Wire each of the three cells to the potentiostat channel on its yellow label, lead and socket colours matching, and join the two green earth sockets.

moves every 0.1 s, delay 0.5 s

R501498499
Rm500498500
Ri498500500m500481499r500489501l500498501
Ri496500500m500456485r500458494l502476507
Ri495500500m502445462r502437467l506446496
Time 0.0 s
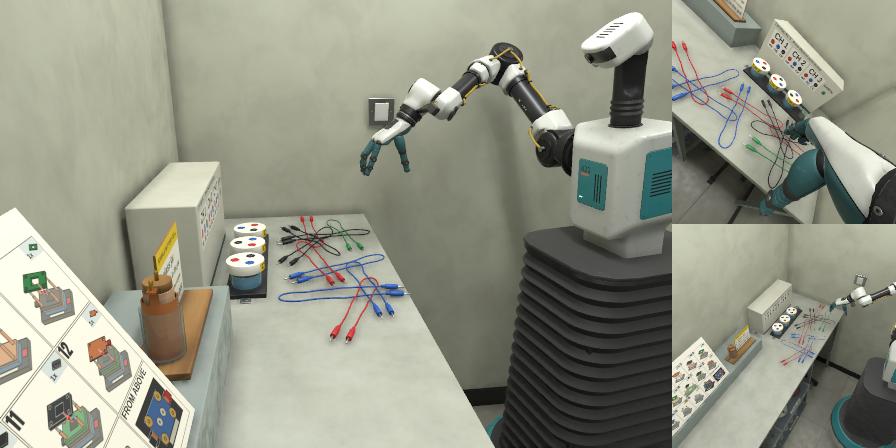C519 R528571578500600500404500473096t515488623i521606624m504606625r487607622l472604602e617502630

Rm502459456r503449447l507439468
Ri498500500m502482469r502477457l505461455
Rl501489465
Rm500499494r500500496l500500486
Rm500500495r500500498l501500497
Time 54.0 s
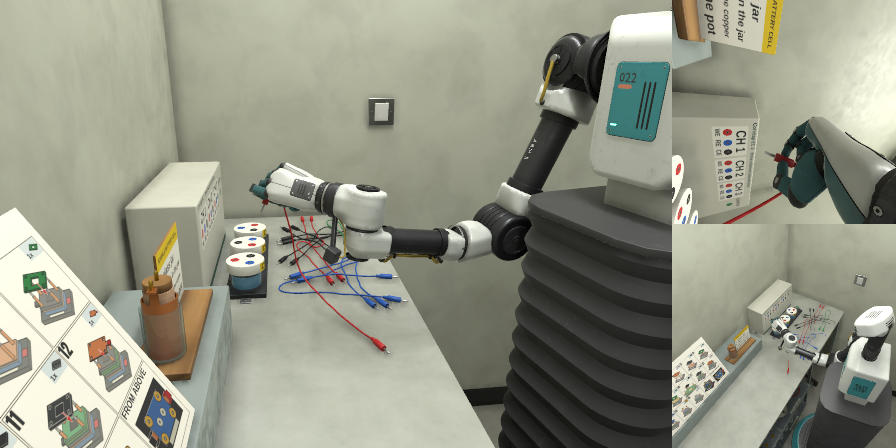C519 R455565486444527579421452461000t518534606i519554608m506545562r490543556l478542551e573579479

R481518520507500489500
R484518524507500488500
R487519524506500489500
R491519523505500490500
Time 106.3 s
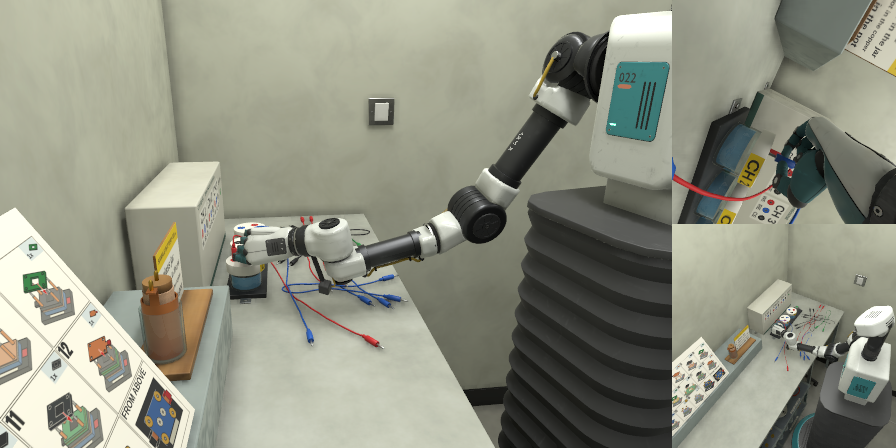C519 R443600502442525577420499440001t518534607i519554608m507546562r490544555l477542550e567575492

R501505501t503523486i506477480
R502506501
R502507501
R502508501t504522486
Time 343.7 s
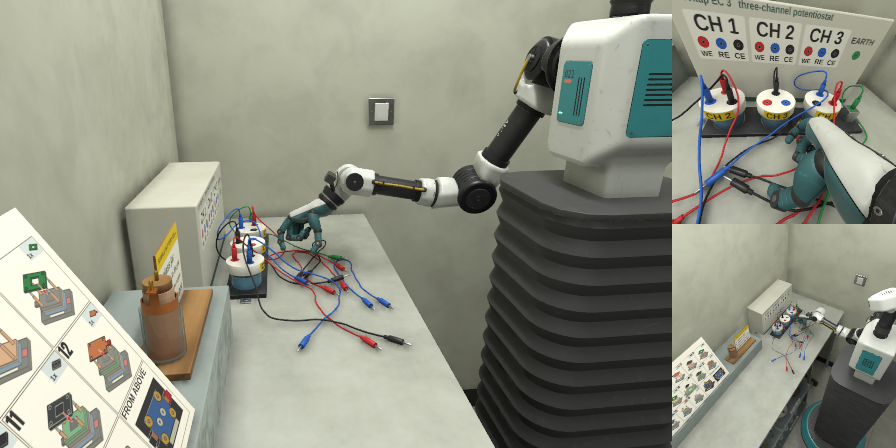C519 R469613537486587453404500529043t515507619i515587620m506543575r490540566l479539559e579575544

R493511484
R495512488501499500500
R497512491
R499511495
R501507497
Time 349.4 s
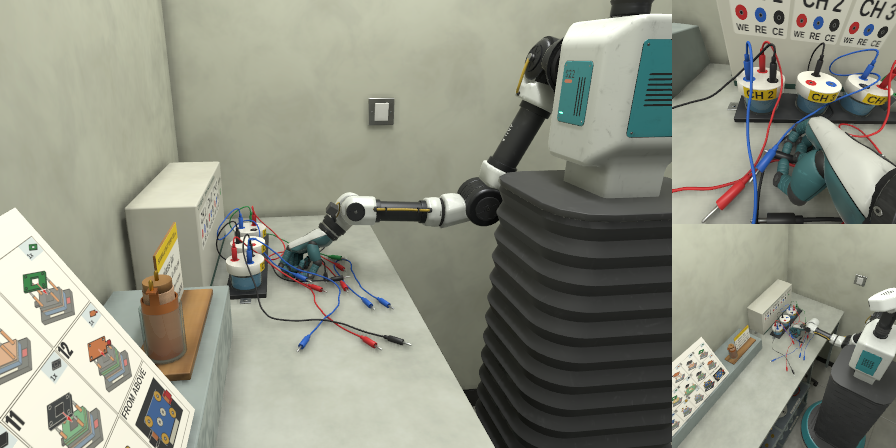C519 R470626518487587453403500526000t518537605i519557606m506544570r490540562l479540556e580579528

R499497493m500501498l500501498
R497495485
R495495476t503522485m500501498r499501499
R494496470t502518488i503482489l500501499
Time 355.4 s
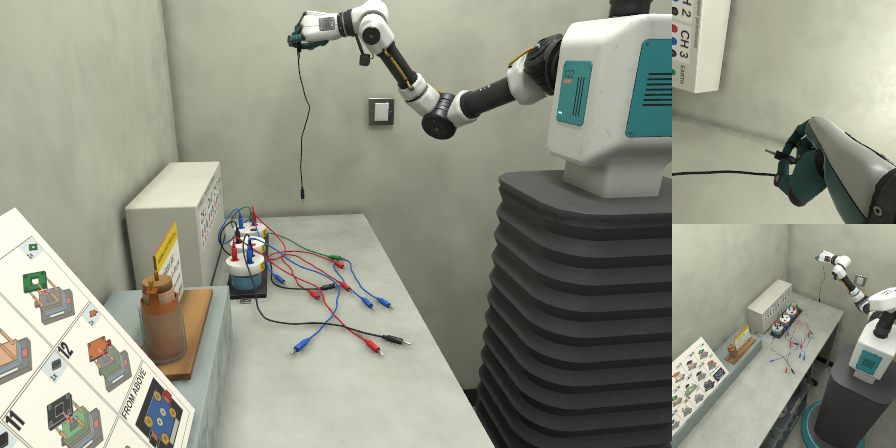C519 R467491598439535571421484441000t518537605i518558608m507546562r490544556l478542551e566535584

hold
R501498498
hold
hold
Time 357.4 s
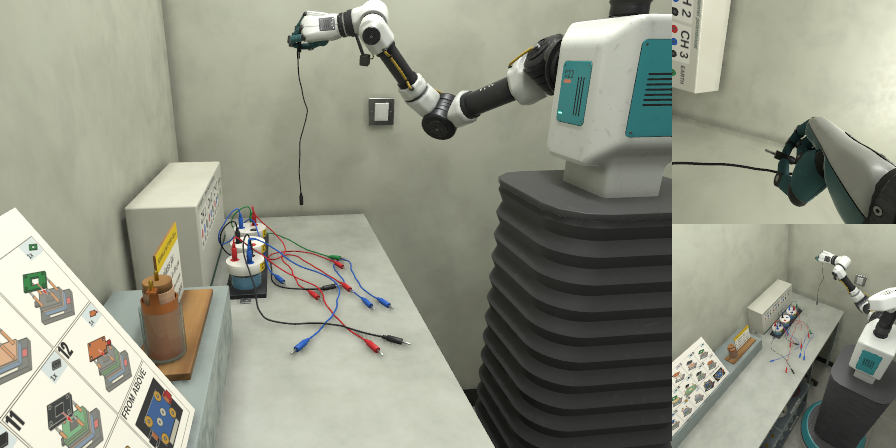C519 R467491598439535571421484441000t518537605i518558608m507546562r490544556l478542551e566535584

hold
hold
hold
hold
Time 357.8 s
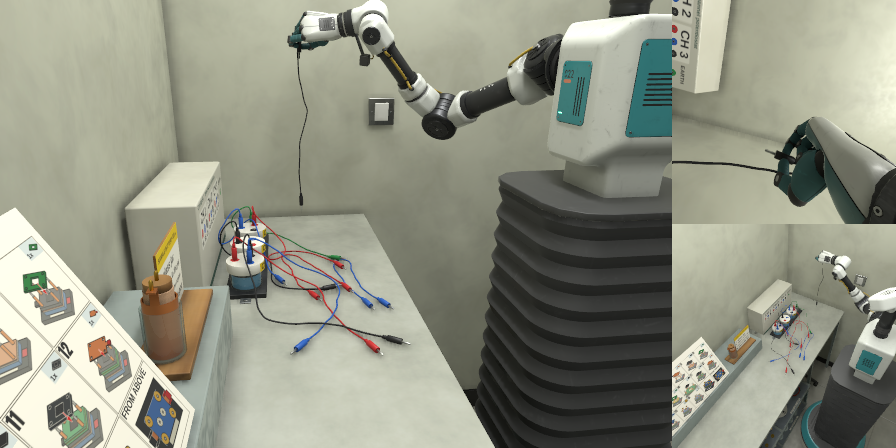C519 R467491598439535571421484441000t518537605i518558608m507546562r490544556l478542551e566535584

hold
hold
hold
hold
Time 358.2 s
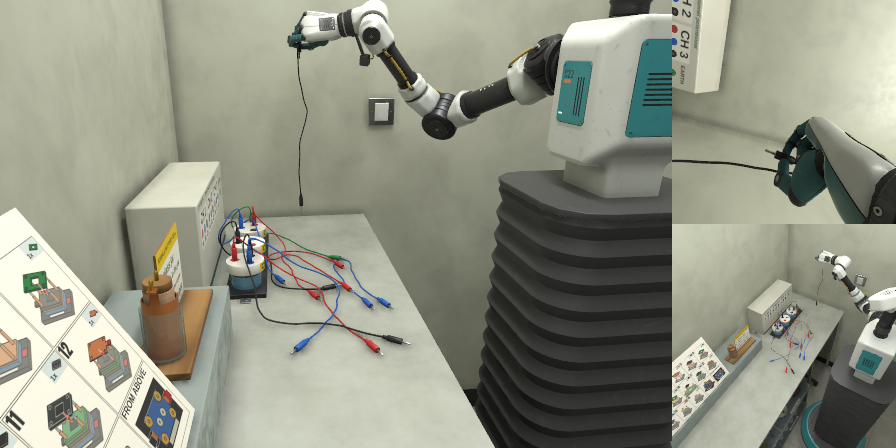C519 R467491598439535571421484441000t518537605i518558608m507546562r490544556l478542551e566535584

hold
hold
hold
hold
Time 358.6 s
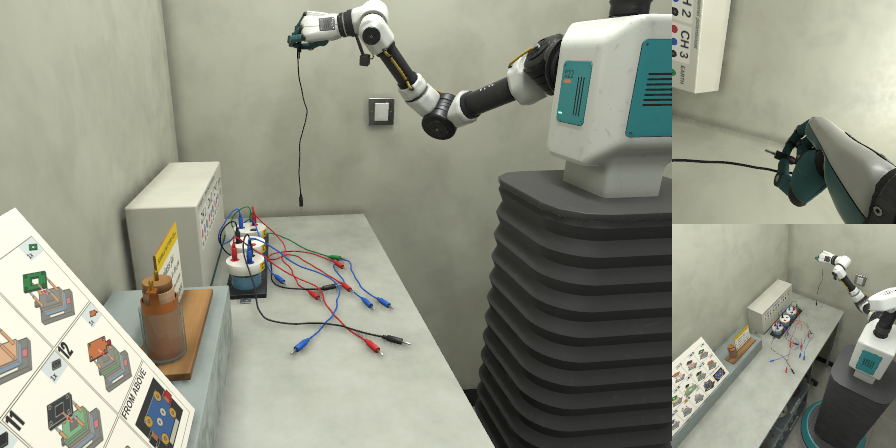C519 R467491598439535571421484441000t518537605i518558608m507546562r490544556l478542551e566535584

hold
hold
hold
hold
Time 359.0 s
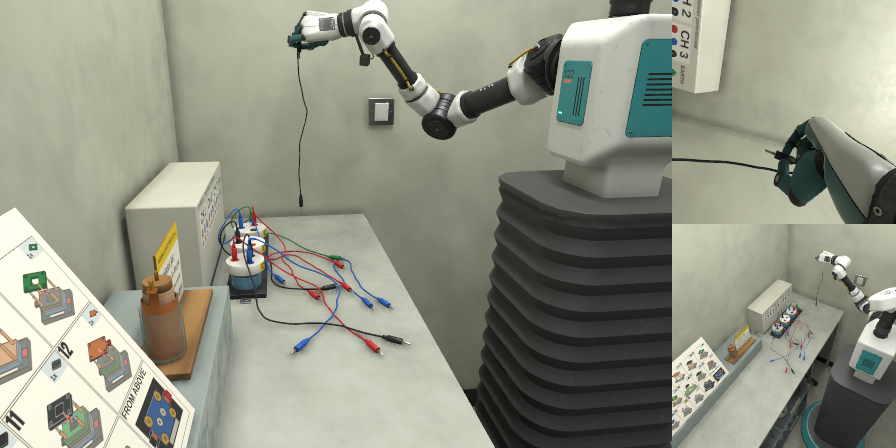C519 R467491598439535571421484441000t518537605i518558608m507546562r490544556l478542551e566535584

hold
hold
R503498494502498498500
R505498489504496497500
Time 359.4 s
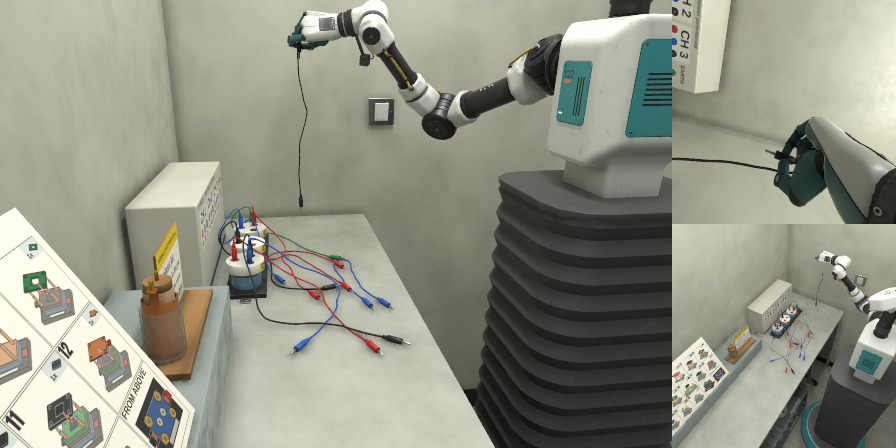C519 R467491598439535571421484441000t518537605i518558608m507546562r490544556l478542551e566535584

R508498482506493495500t501511495i502489493
R511499476507490493500
R513499472508488492500
R514499470509486491500t502514493i503487492
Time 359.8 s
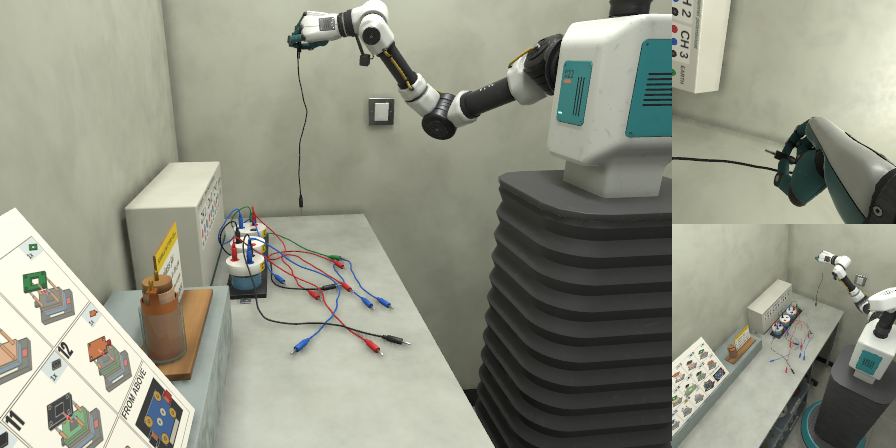C519 R467491598439535571421484441000t518537605i518558608m507546562r490544556l478542551e566535584

R516499467511483490500t502516491i503485490
R518499463512480490500t503518489i504483488
R519500458512478490500t503520487i504481486
R520500455512476490500t504522486i504479485
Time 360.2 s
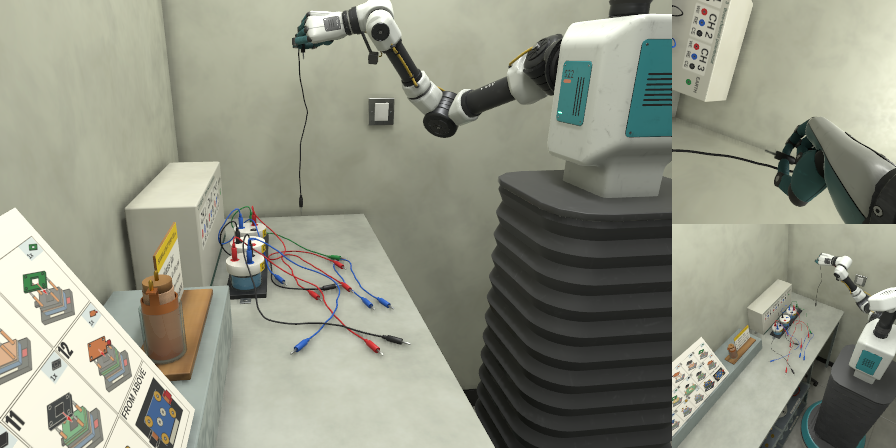C519 R470491590434534567428496431000t517537606i518557608m507546562r490544556l478542551e567534585

R520499454512474492500t504523485i505478484
R521499454513472493500
R521499456512473495500
R520499458510473497500
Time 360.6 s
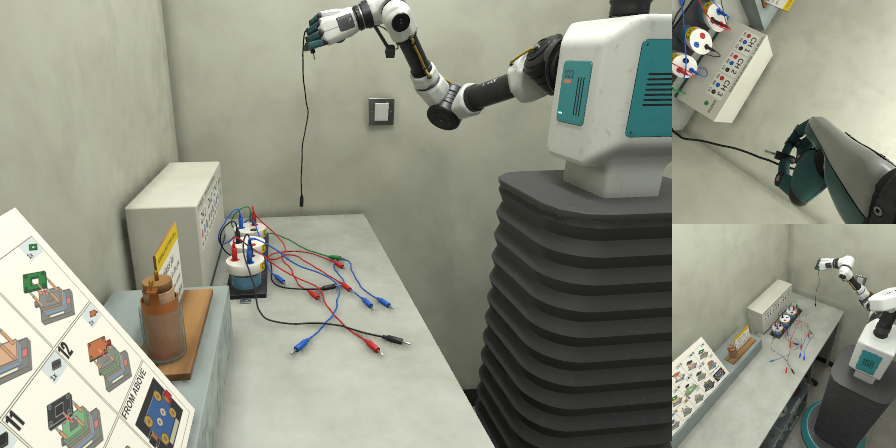C519 R477492576423534555448517416000t517538605i519557607m507546562r490544556l478542551e570530589

R517499462508476498500
R515499466506478499500
R513499469504480500500
R512499473503482500500
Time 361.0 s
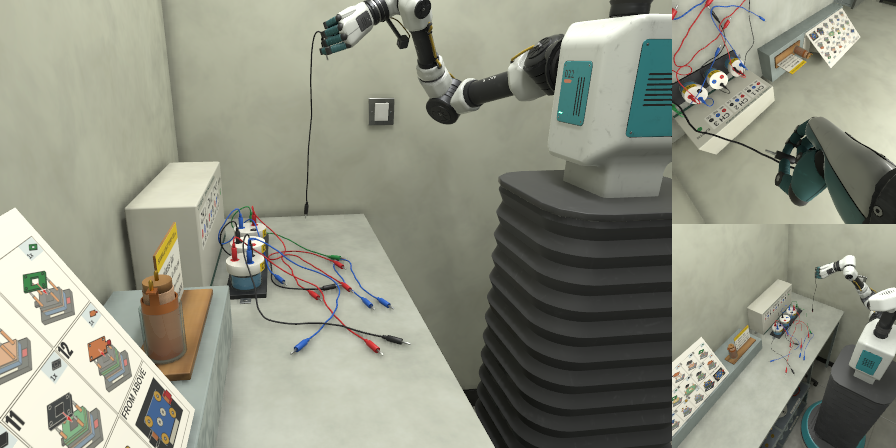C519 R485493556411535530484538409000t516538605i518557607m507546562r490544556l478542551e570526591

R511498475503484500500
R510499477502485501500
R507499481501488501500t505521487i505480486
R505499487501492500500t504517490i504483489m500500499r500500499
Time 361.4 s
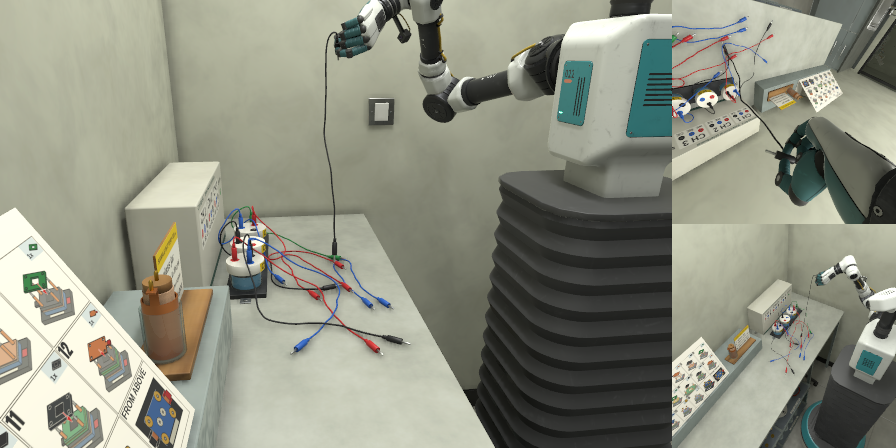C519 R492493541406535503515548414000t516538605i518557607m507546562r490544556l478542551e567524589

R503498493500496500500t503513493i503487492m500500498r500501498l500501499
Rt502510495i502489494m500500499r500500499
hold
Rm500500501l501499501
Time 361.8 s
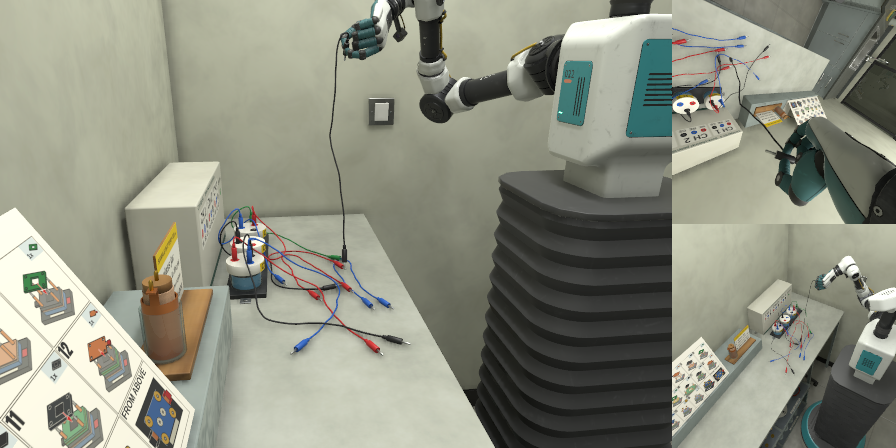C519 R496494530407534483534551421000t516538605i518557607m507546562r490544556l478542551e565525588

hold
hold
hold
hold
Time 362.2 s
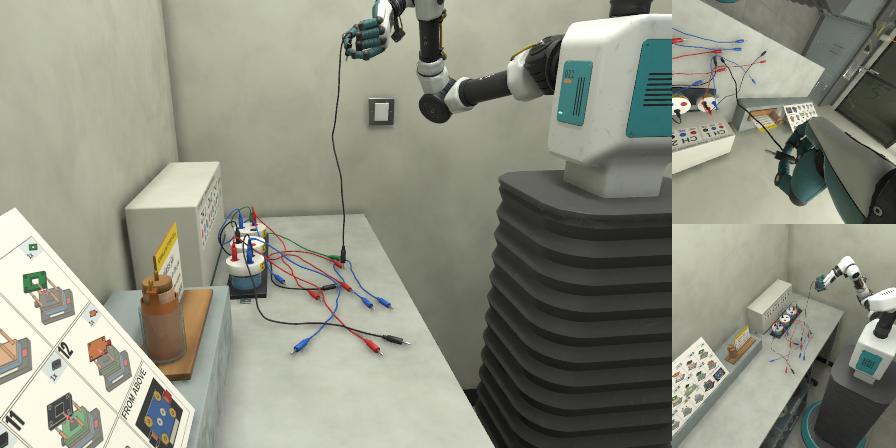C519 R497494528409534478538552423000t517537606i518558608m507546561r490544555l478543550e565525587

hold
hold
hold
hold
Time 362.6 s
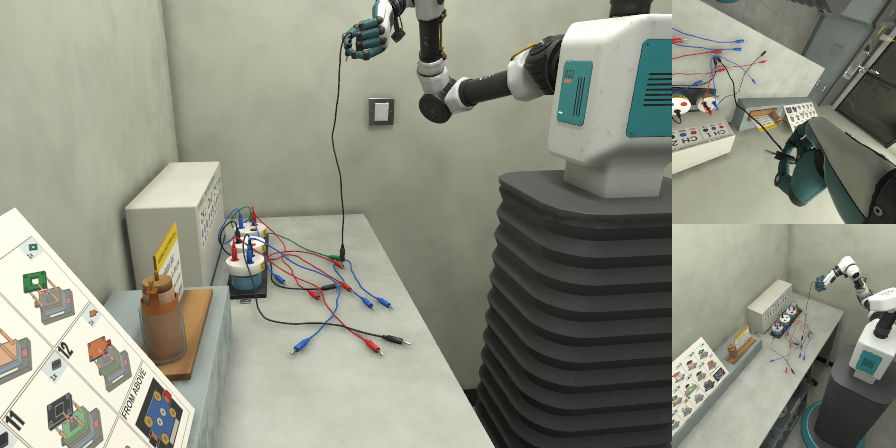C519 R497494528409534478538551423000t517537606i518558608m507546562r490543555l478542551e565525588

hold
hold
hold
hold
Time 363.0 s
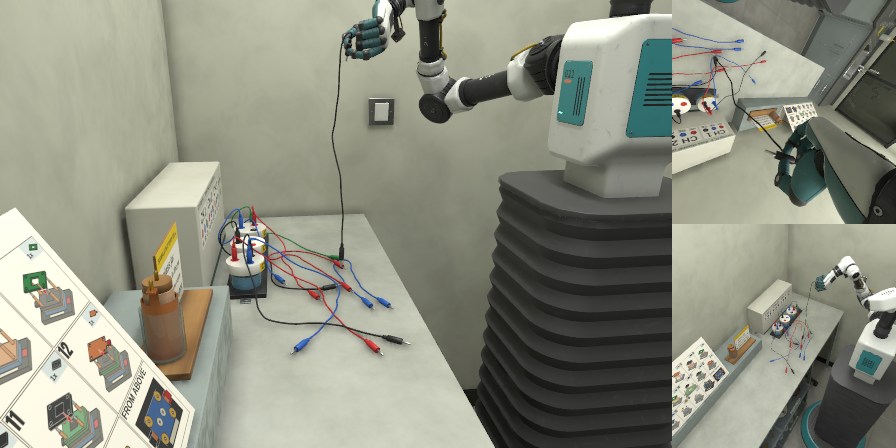C519 R497494528408534478538551423000t517537606i518558608m507546562r490543555l478542551e565525588

hold
hold
hold
hold
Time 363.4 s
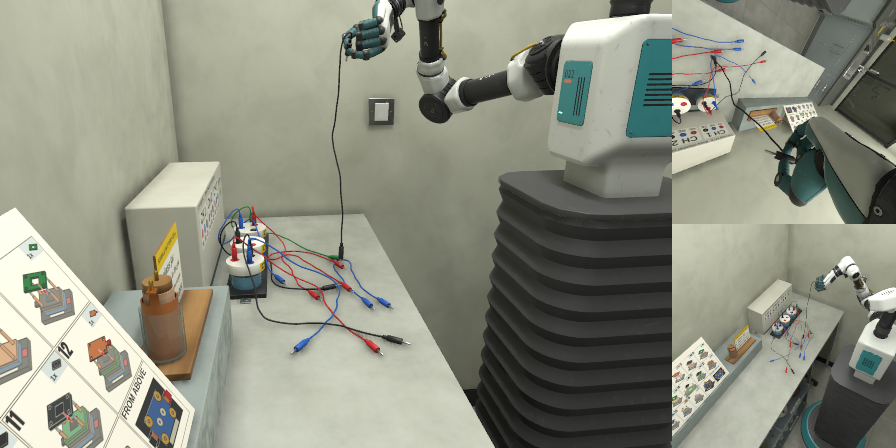C519 R497494528408534478538551423000t517537606i518558608m507546562r490543555l478542551e565525588

hold
hold
hold
hold
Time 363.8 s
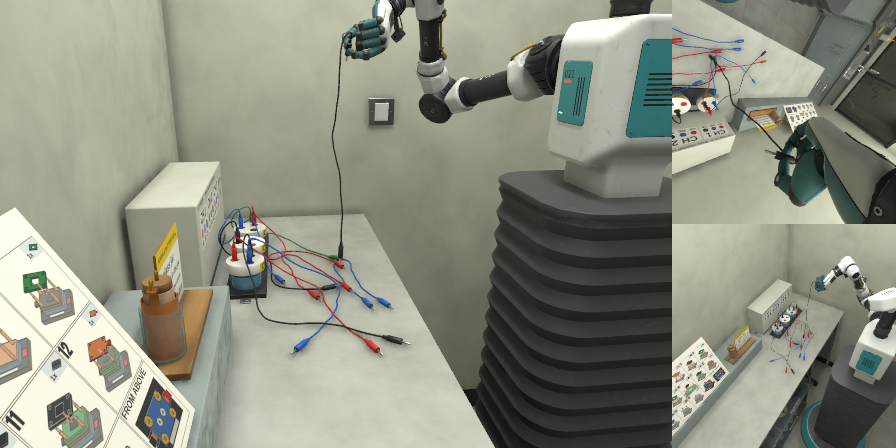C519 R497494528408534478538551423000t517537606i518558608m507546562r490543555l478542551e565525588

hold
hold
hold
hold
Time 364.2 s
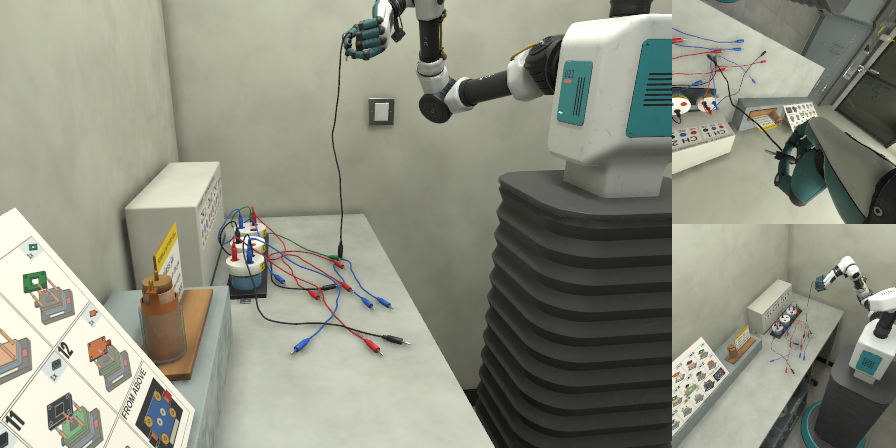C519 R497494528408534478538551423000t517537606i518558608m507546562r490543555l478542551e565525588

hold
hold
hold
hold
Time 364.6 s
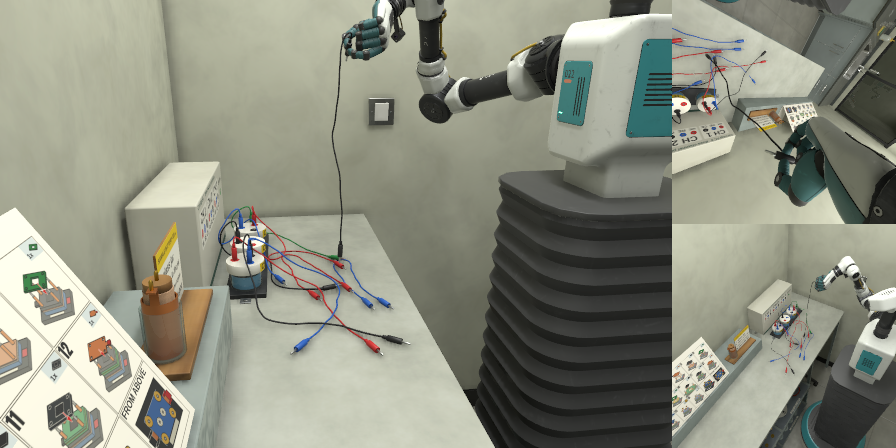C519 R497494528408534478538551423000t517537606i518558608m507546562r490543555l478542551e565525588

hold
hold
hold
hold
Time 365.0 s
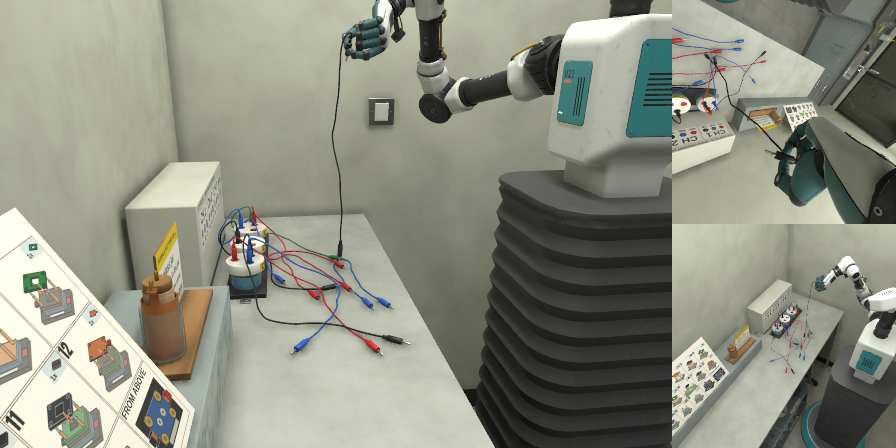C519 R497494528408534478538551423000t517537606i518558608m507546562r490543555l478542551e565525588

hold
hold
hold
hold
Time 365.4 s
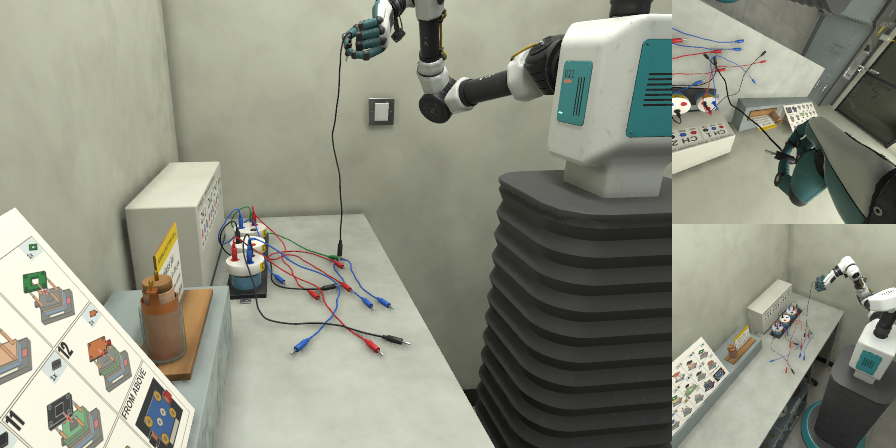C519 R497494528408534478538551423000t517537606i518558608m507546562r490543555l478542551e565525588

hold
hold
hold
hold
